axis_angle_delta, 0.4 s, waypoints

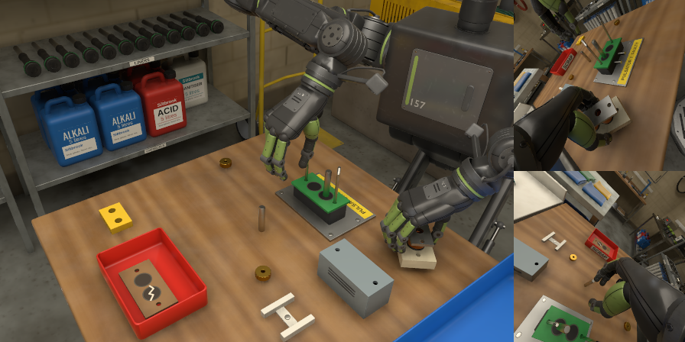R 472 -107 935, 0 0 -100, 97 -26 0, 34, tips 15 22 124, 24 72 125, 6 71 125, -10 40 66, -21 39 59. L 384 100 832, 0 1 -100, -59 81 1, 50, tips 14 -13 124, 21 -78 125, 4 -78 125, -13 -79 122, -28 -74 109. Base. Camera 1013 278 1416, -61 -52 -60, -65 76 0

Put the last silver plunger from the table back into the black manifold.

right position: 4.9 -2.7 -4.4; rotation: 0.89 -0.45 0.04 0.6; gripper: 3.4; thumb: 0.0 0.0 0.0; index: 0.0 0.0 0.0; middle: 0.0 0.0 0.0; ring: 0.0 0.0 0.0; little: 0.0 0.0 0.0
left position: 0.0 0.0 0.1; gripper: 3.5; thumb: 0.2 -3.0 -0.6; index: 0.1 1.6 -0.3; middle: 0.0 1.0 -0.3; ring: 0.0 0.4 0.0; little: 0.0 0.0 0.0
base: 0.0 0.0 0.0
